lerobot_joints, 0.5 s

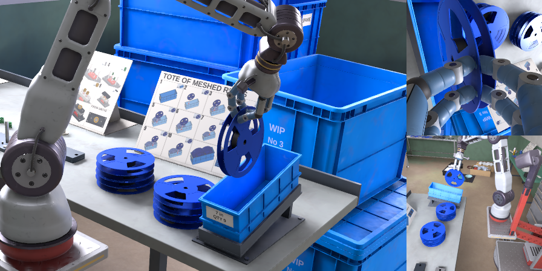R joints 45 14 97 26 80 -145, 694 -256 368, 19 42 -89, -9 91 41, 0, tips 18 -6 146, 18 8 146, -18 8 146, -18 -6 145. Torso joints 389. Base. Camera -471 -952 802, 77 53 -35, 59 -80 8
{"j1.pos": 45.5, "j2.pos": 14.3, "j3.pos": 97.0, "j4.pos": 26.0, "j5.pos": 80.4, "j6.pos": -145.2, "grip.pos": 0, "thumb_x.pos": 18.4, "thumb_y.pos": -6.3, "thumb_z.pos": 145.6, "index_x.pos": 18.4, "index_y.pos": 8.4, "index_z.pos": 145.6, "middle_x.pos": -18.4, "middle_y.pos": 8.5, "middle_z.pos": 145.6, "ring_x.pos": -18.4, "ring_y.pos": -6.2, "ring_z.pos": 145.1, "t1.pos": 389.5, "forward.pos": 0.0, "left.pos": 0.0, "turn_left.pos": 0.0}

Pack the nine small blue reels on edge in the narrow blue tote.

{"j1.pos": 42.9, "j2.pos": 17.3, "j3.pos": 103.0, "j4.pos": 29.6, "j5.pos": 74.5, "j6.pos": -148.2, "grip.pos": 0, "thumb_x.pos": 18.4, "thumb_y.pos": 2.0, "thumb_z.pos": 141.8, "index_x.pos": 18.4, "index_y.pos": -6.0, "index_z.pos": 137.9, "middle_x.pos": -18.4, "middle_y.pos": -6.5, "middle_z.pos": 137.7, "ring_x.pos": -18.4, "ring_y.pos": 4.8, "ring_z.pos": 140.0, "t1.pos": 389.5, "forward.pos": 0.1, "left.pos": 0.4, "turn_left.pos": 0.0}
